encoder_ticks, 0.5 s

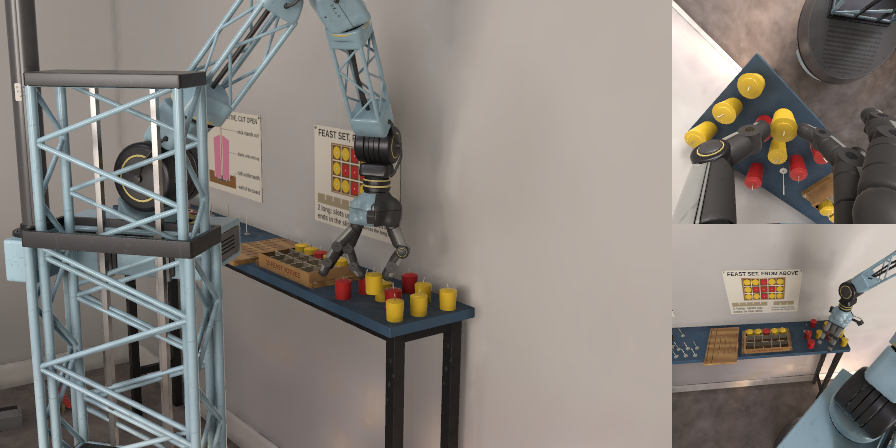R joints 98 34 52 133 -49 36 -102, 326 -369 94, -1 2 -100, -6 100 2, 34, tips 0 -30 176, 30 106 170, 0 27 178, -30 107 171. Torso joints 495. Camera -1497 -778 609, 94 26 -22, 26 -97 0
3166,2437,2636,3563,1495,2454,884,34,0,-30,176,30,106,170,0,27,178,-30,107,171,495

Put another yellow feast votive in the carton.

3041,2400,2678,3558,1565,2475,1052,19,0,-22,174,30,96,176,0,16,175,-30,108,171,495
